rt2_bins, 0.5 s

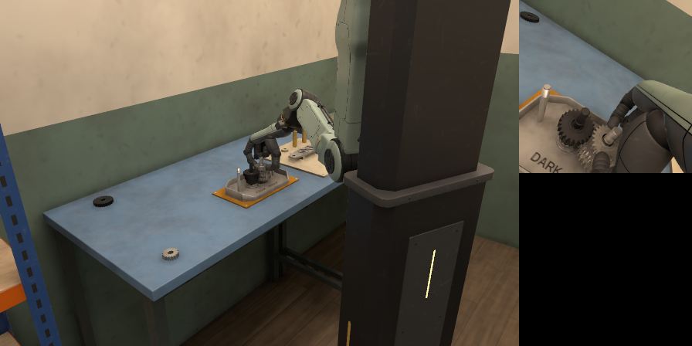R 510 29 50, -6 13 -99, 89 45 0, 22, tips 22 28 129, 23 82 131, 8 54 75, -13 52 67. Base. Camera -642 552 593, 83 -37 -40, -42 -91 -2

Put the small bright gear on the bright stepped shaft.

0 128 128 122 128 128 128 240 128 124 130 127 133 130 128 128 128 128 128 128 128 128 128
